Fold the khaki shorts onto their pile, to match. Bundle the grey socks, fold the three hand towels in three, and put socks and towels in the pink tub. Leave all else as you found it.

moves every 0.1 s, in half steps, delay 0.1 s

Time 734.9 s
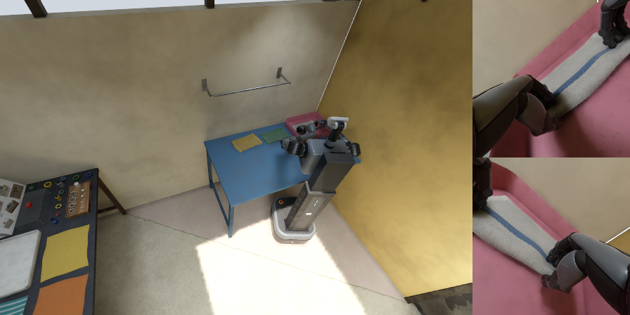C549 R735862683492598516454482587026t517526623i525568625m506568625r486567621e765818567 L690862659497599511531512405026t517475623i525432625m506432625r486434621e627819575

Rt500503500i500495500m500495500r500496500 Lt500497500i499507499m500505500r500505500
Rt500503500i499494500m500495500r500496500 Lt500497500m500505500r500505500
Rt500504500m500495500r500496500 Lt500496500i500505500m500505500r500505500
Rt500504500i499493500m500494500r500496500 Lt500496500i500505500m500505500r500505500
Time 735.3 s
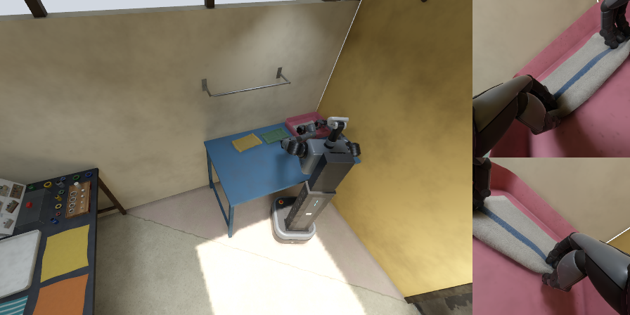C549 R735862683492598516454482587018t517529623i525564625m506564625r486563621e765818567 L690862659497599511531512405016t517471623i525438625m506438624r486440621e627819575

Rt500504500i499493499m500494499r500495500 Lt500496500i500505500m500505500r500505500
Rt500504500i499492499m500494499r500495500 Lt500496500i499506500m500505500r500505500
Rt500505500i499492499m500494500r500495500 Lt500495500i499507500m500505500r500505500
Rt500505500i499493499m500495500r500495500 Lt500495500i499507499m500506500r500505500
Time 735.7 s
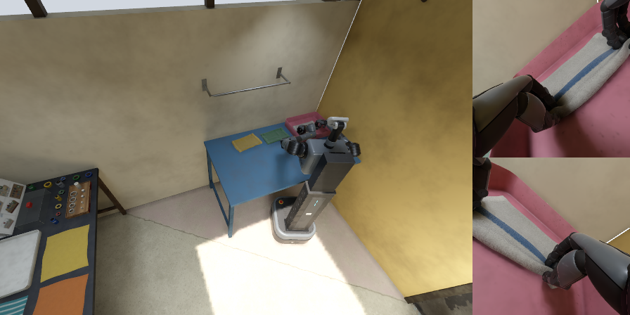C549 R735861683492598517454481587010t517532624i525559625m506559625r487557621e765817567 L690862659497599511531512405009t517468624i524442625m506442625r487446621e627819575

Rt500506500i500498499m500499500r500495500 Lt500494500i499509498m500500499r500505500
Rt500504499i500497499m500498499r500495500 Lt500493499i500504499
Rt501518494i499488496m500493497r501494500 Lt501489497i499508497m500505498
Rt503532486i498479492m500488495 Lt503474490i499517493m500510497
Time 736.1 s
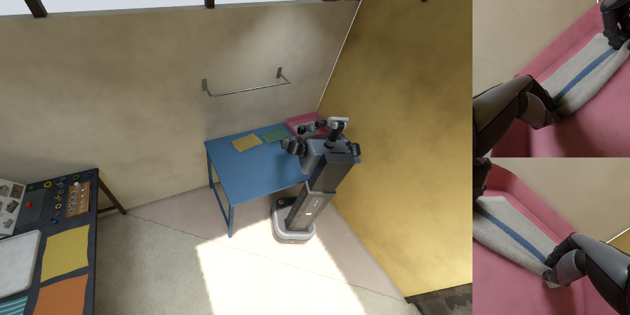C549 R735861683492598517454481587007t517534625i524557625m506558625r487552621e765817567 L690862659497599511531512405005t517466625i524446626m506443624r487451621e627819575

Rt505540478i498473487m500486493 Lt505462481i498525488m500514495
Lt506459477i498527486m500515493
Rt506538479i498474487m500487494
Lt506461478
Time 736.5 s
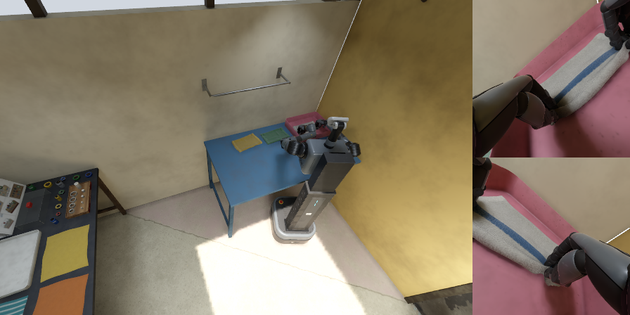C549 R735861683492598516454482587000t516539623i524554625m506554624r487548621e765817567 L690862659497599511531512405000t517462623i524447625m506444625r487452621e627819575

Li498527487
Ri498473487 Lm500515493
Lt506461478
Li498527486
Rt507538478m500486493 Lm500515493
Ri498473486
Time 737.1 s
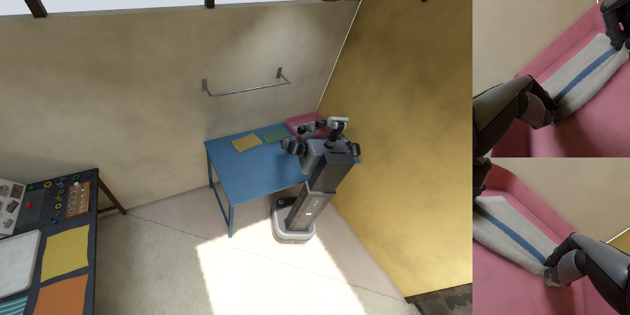C549 R735861683492598516454482587000t516539623i524554626m506554625r487547621e765817567 L690862659497599511531512405000t516462624i524448625m506445625r487452621e627819575

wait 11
R501500502 L498502501e495494503
R501488504 L498490504
R499474510 L495474508m500515492
R496460512 L494460513t507460478
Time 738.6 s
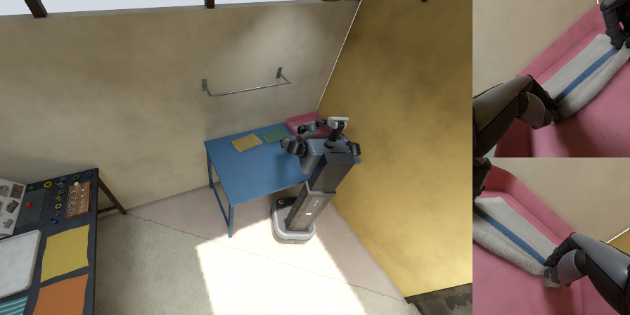C549 R735859683492598516454482587000t516539623i524553626m506553625r487547621e765817567 L690860660497599510531511405000t516462623i524448625m506445625r487452621e627818576

R494452513 L494454516
R494454516 L492454517
R494466516 L494464516
R494476513 L496476512
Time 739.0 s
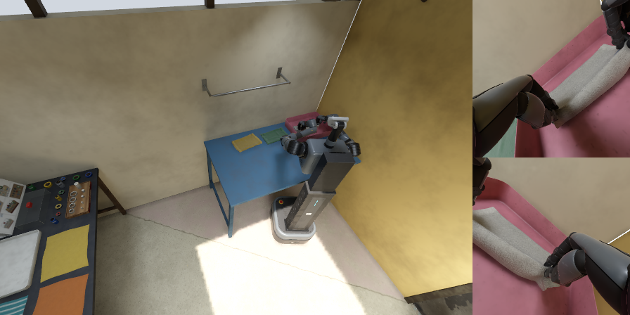C549 R734850686492598516454482587000t516539623i524553626m506553625r487547621e765813570 L689850663497599510531511405000t516462623i524448625m506446625r487452621e627814578

R497488507 L497488507
hold
R500500500
hold
R500498500
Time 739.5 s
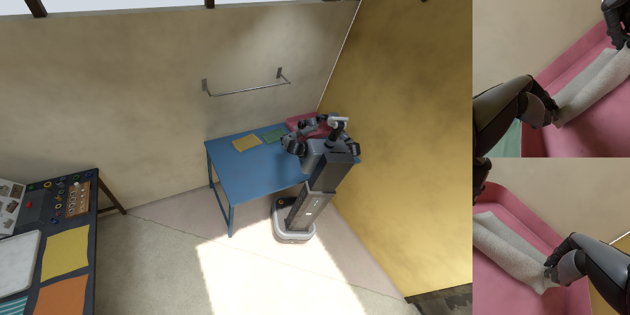C549 R734848688492598516454483587000t516539623i524553626m506553625r487547621e764811572 L688848665497599510531511405000t516462623i524448625m506446625r487452621e627813579

R498492504503502501500 L495492503503500501500
R494482509 L491482508506502501500
R487472513504504502500 L487472516509504503500
R486464519507506503500 L484464523512504504500
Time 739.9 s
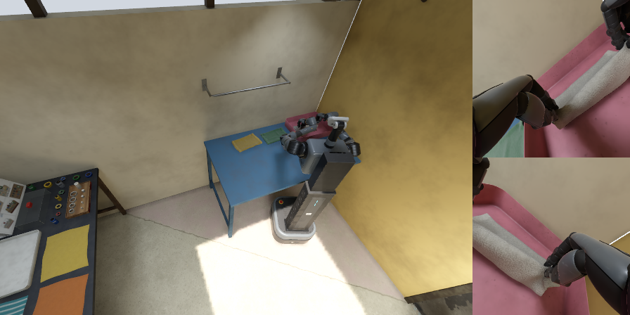C549 R733845689492598517455481587000t516539623i524553626m506553625r487547621e764811573 L687846666496599513530514405000t516462623i524448625m506446625r487452621e626813579

R487462520507506503500 L485462524514506503500e480484510
R488464522507506503500 L486464526514506503500
R490464521509508503500 L487466528512506504500
R490466521510508505500 L488466529512506504500
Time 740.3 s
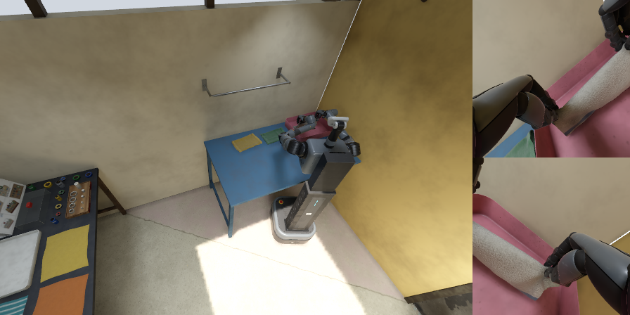C549 R730837694490597523460475588000t516539623i524553626m506553625r487547621e761809575 L684837672494597523525524406000t516462623i524448625m506446625r487452621e622810581

R491468523513506506500 L486468530514504503500
R492468524515506505500 L486468533516504502500
R494468523515508505500 L487468532516506502500
R491468523513508506500 L487468532514506503500
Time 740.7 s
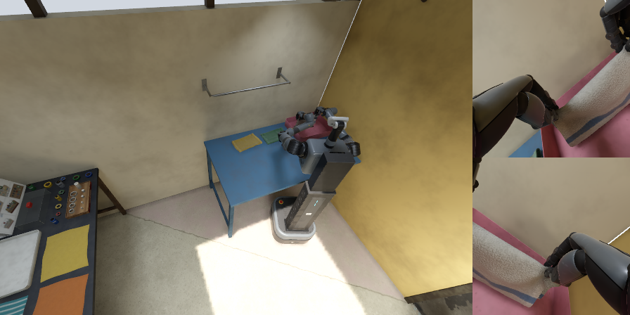C549 R728830700488594532466465587000t516539623i524553626m506553625r487547621e759808577 L681830680493594533521534408000t516462623i524448625m506446625r487452621e620807583

R491468523513506506500 L487470532515504505500
R490468525515504505500t507538479 L488466529517502504500
R491466527518502505500 L490464528517502504500
R490464525518500505500 L489466527517502504500
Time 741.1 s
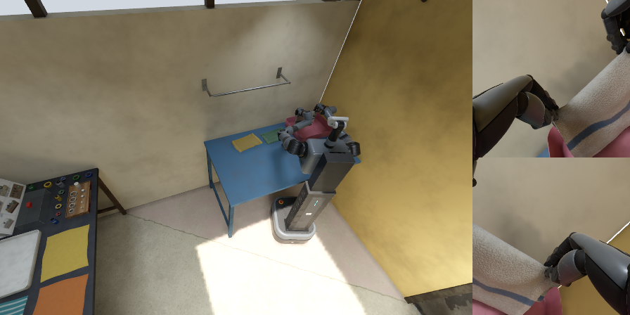C549 R725822706485589543471455584000t516540623i524554626m506553625r487547621e757807578 L678823687491589544517545412000t516462623i524448625m506446625r487452621e619804584

R491470520512500504500 L491472520514500503500
R495480515509500503500 L494478513510500501500e494488506
R498488508 L497488507507500500500
R499496503
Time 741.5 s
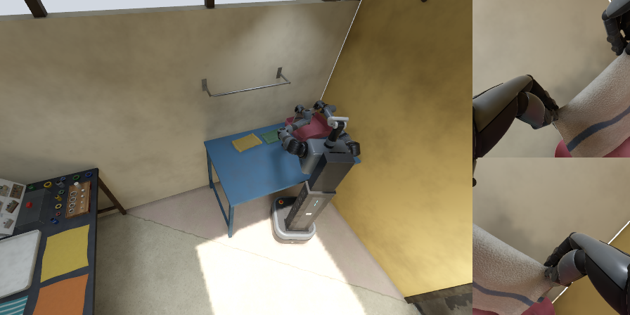C549 R724817710483585550472447580000t516540623i524554626m506553625r487547621e754805580 L676817691490585552516553417000t516462623i524448625m506446625r487452621e618801585

hold
hold
L500500500
hold
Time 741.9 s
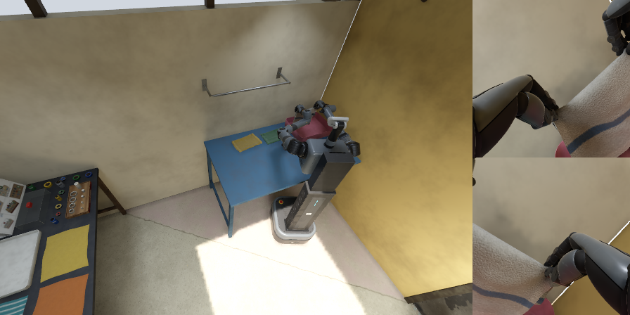C549 R724816710483585551472447580000t516540623i524554626m506553625r487547621e754805580 L676817691490585552516553417000t516462623i524448625m506446625r487452621e618801585

hold
hold
hold
hold
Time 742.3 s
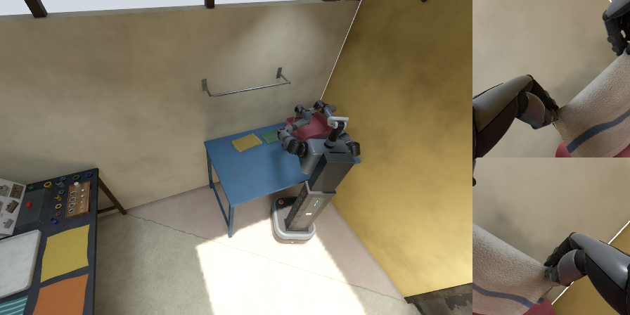C549 R724816710483585551472447580000t516540623i524554626m506553625r487547621e754805580 L676817692490585552516553417000t516462623i524448625m506446625r487452621e618801585

hold
hold
hold
hold
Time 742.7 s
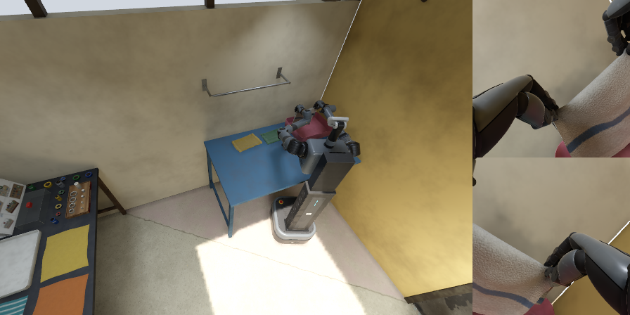C549 R724816710483585550472447580000t516540623i524554626m506553625r487547621e754805580 L676817692490585552516553417000t516462623i524448625m506446625r487452621e618801585

hold
hold
hold
hold
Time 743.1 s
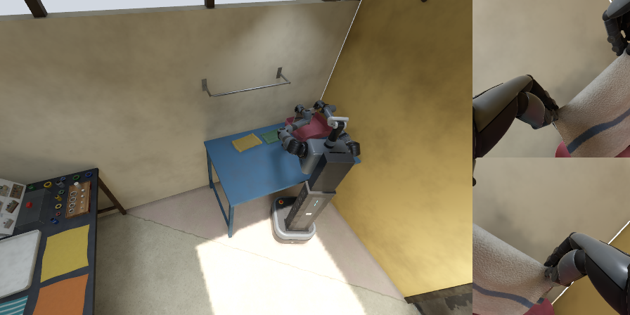C549 R724816710483585550472447580000t516540623i524554626m506553625r487547621e754805580 L676817691490585552516553417000t516462623i524448625m506446625r487452621e618801585

hold
hold
R497502507503500501500 L497502507503500501500
R494506516507500503500 L494506516506500501500
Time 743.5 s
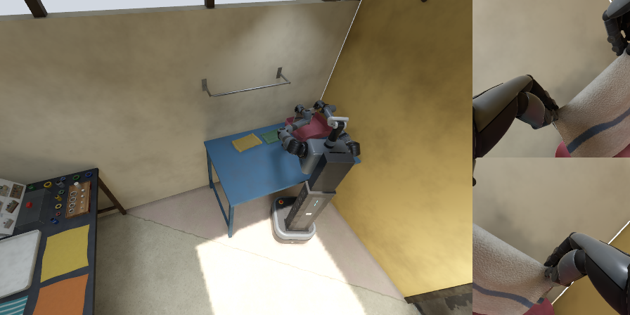C549 R724816710483584551472446580000t516540623i524554626m506553625r487547621e754805580 L676817692490584553516554417000t516462623i524448625m506446625r487452621e618801585

R490514525509500503500 L492514524509500503500
R490520528512500504500 L490520528511500502500
R493526522511500502500 L491526523511500502500
R494530513508500502500 L493530514508500502500
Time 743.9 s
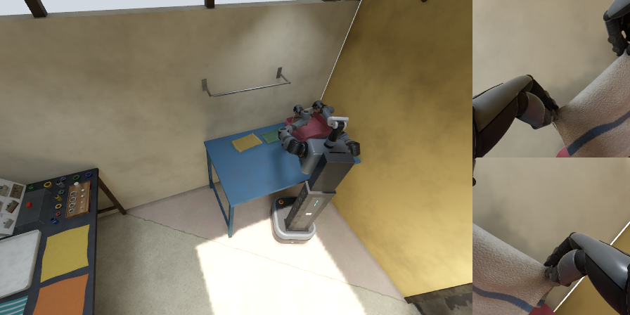C549 R722820716480580557474440576000t516540623i524554626m506553625r487547621e750804582 L674820697489581558515559421000t516462623i524448625m506446625r487452621e619801585

R497532509 L495534508
R498534504 L499536503
R501530494497500499500 L501530494497500499500
R506524484492500498500 L505522485493500497500
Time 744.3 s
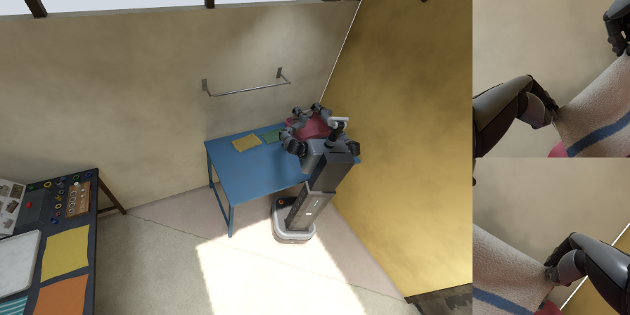C549 R721827717480579558474438574000t516540623i524554626m506553625r487547621e747803584 L674828699488579560515561422000t516462623i524448625m506446625r487452621e621804584

R510518472491500497500 L510516472492500498500
R512516464491500497500 L514516462490500499500
R514518462489500498500 L512516464489500498500e488508496
R513516468488500496500 L511518469489500498500
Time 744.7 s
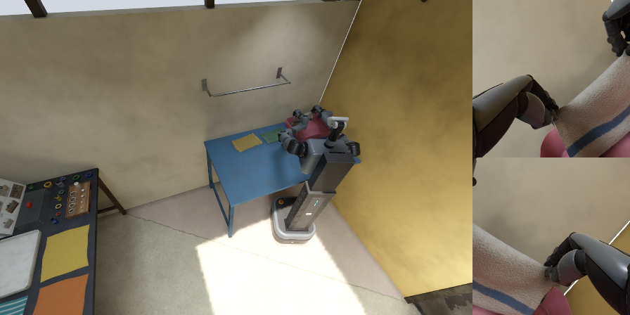C549 R723832711482583553473444579000t516540623i524554626m506553625r487547621e750808580 L676832692490583554516555418000t516462623i524448625m506446625r487452621e620807583

R510520472490500495500 L510520472489500498500
R509522473490500495500 L510522472487500499500
R510522472489500498500 L510520472487500499500
R510520472489500498500 L510522472489500498500m500514493
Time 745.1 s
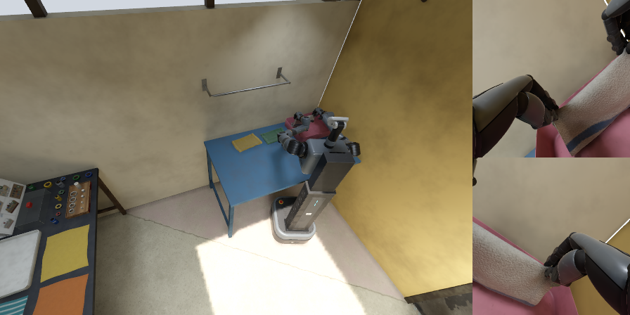C549 R726837705485588546471452583000t516540623i524554626m506553625r487547621e755813576 L678837686491588547517548414000t516462623i524448625m506446625r487452621e619809582

R510522472489500498500 L509522473489500498500
R507522474491500497500 L509522473489500498500
R510524475491500497500 L507524474490500499500
R510524475491500497500 L510524475490500499500
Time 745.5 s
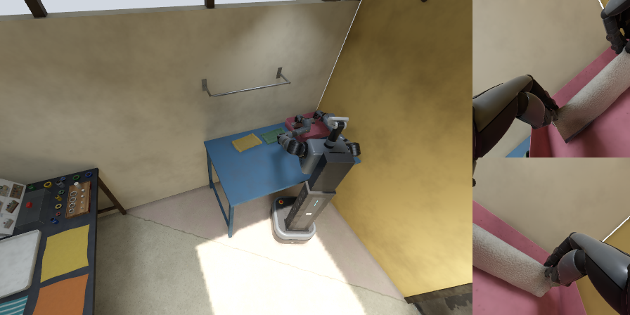C549 R728842698487591539470459586000t516540623i524553626m506553625r487547621e758816572 L681842679493592539518540410000t516462623i524448625m506446625r487452621e619811580

R510526475491500497500 L510524475489500498500
R508526476488500496500 L510524475489500498500
R508526476488498496500 L508526476489500498500
R506524477491498497500e515500490 L509528477489500498500e499504496
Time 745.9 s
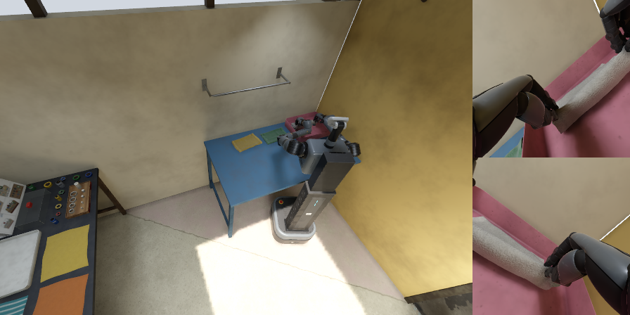C549 R730848693489594531470467589000t516540623i524553626m506553625r487547621e760818569 L683848674494595532518533407000t516462623i524448625m506446625r487452621e619814579

R509526477491500497500 L509528477490500499500
R509528477488500496500 L507526478490500499500
R507530478489500498500 L507528478489500498500
R507528481492500498500 L507528481491500497500
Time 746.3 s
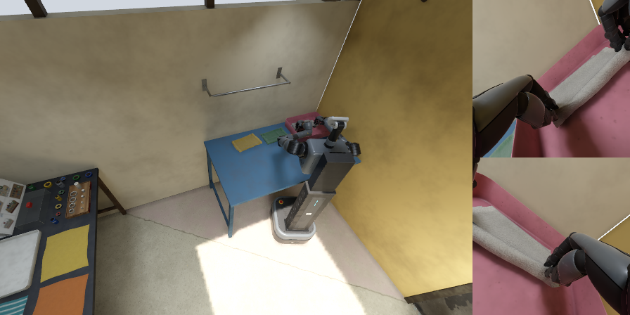C549 R732854687492597524468475591000t516540623i524553626m506553625r487547621e763819567 L685854669495597525519525405000t516462623i524448625m506446625r487452621e620816577

R505524485493500497500 L505524485494500499500
R502516489 L502516489497500499500
R501508494 L503508493
hold
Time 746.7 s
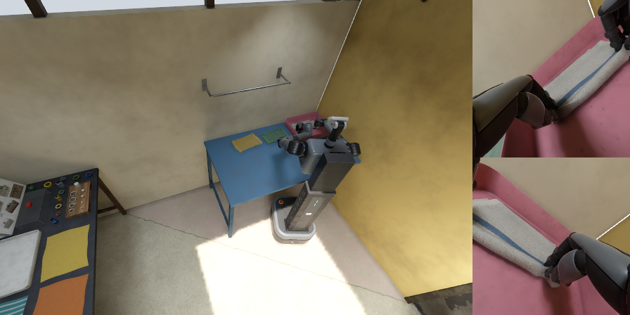C549 R733859684493598520468479592000t516540623i524553626m506553625r487547621e764820565 L686859666496598521519521404000t516462623i524448625m506446625r487452621e620818576

L500500500
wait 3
R501500497497500499500t506533482i498477489m500490494r500503500 L501500497497500499500t506465482i498523489m500511494r500498500
R502500496494500499500t503513493i500494496m500503498r499508500 L502500496494500499500t503485493i500502498m500498498r499488501
R502498496494500499500t501488500i501514500m500513500r498526502 L502498496494500499500t501510499i501485499m500487499r498479501
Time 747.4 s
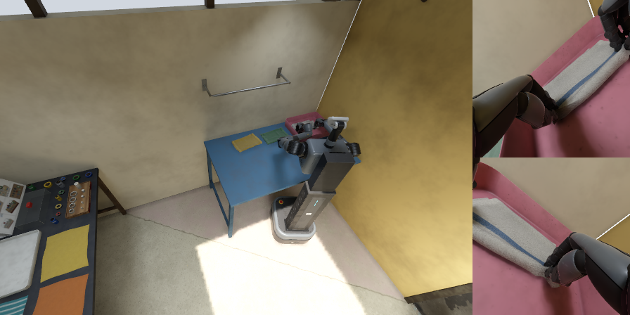C549 R733859684493598520468479592000t516540623i524553626m506553625r487548621e764820565 L686859665496598520519520404000t516462623i524448625m506446625r487452621e620818576

R502498496496500498500t501479501i502522500m500518500r497528501 L499498496494500499500t501520500i502479499m500483499r498477500
R499498496495500496500t502476501i502521498m500518500r498519499 L501500494494502499500t501524501i502478498m500482500
R499498496493500497500t501485501i501512499m500511500r499506498 L501500494494500499500t500515501i501487500r499491499
R501500494494500499500t500495500i500503499 L502500496494500499500t500505500i500496500m500495500
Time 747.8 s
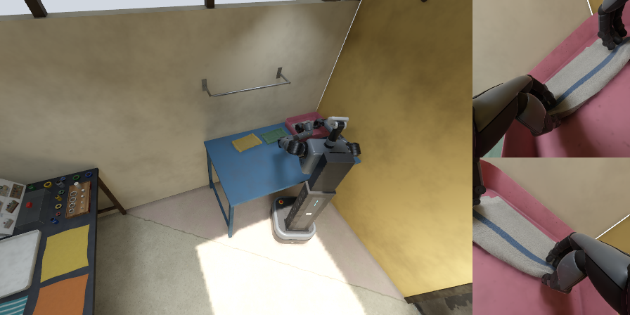C549 R734859683495599516468483593032t517523623i526572625m506571624r485575622e764819566 L686859664497599516519516403031t517477623i526428624m506430624r485428621e621818576

R501500494494500499500 L502498496494500499500t500499500m500499500
R501500494494500499500t500501500 L502498496496500501500
R502500496494500499500t500501500 L501500494496500501500i500501500
R501498497494500499500 L499500496494500499500
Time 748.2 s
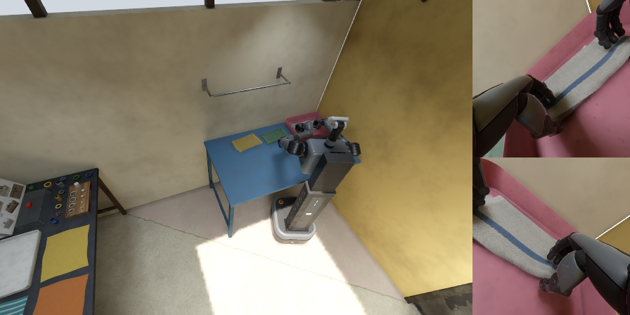C549 R734859682496599511468488594042t517518623i526576624m506575624r485575621e764818567 L687859663498599512519512403041t517482623i526424625m506425624r485424621e621817576

R499498496494500499500 L502498496494500499500
R501500494494500499500 L502498496494500499500
R502500496496500498500 L501500494494500499500
R502498496495500496500 L501500494494500499500
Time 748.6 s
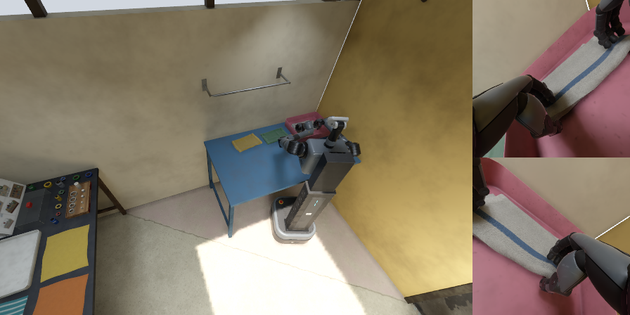C549 R734859681497600507468492594041t517518623i526576624m506575624r485575621e764817568 L687859662499600508519508402040t517481623i526425624m506425624r485424621e622817576

R501500494493500497500 L502500496494500499500
R499500496494500499500 L501498497494500499500
R501500497494500499500 L502498496494500499500
R501498497
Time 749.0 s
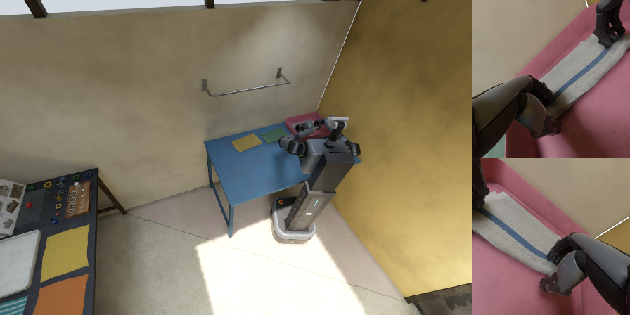C549 R735859680499600503468497595041t517518623i526576624m506575624r485575621e764817568 L687859661500600503519503402040t517481623i526425624m506425624r485424621e622817577

hold
hold
hold
R500488500 L499488498
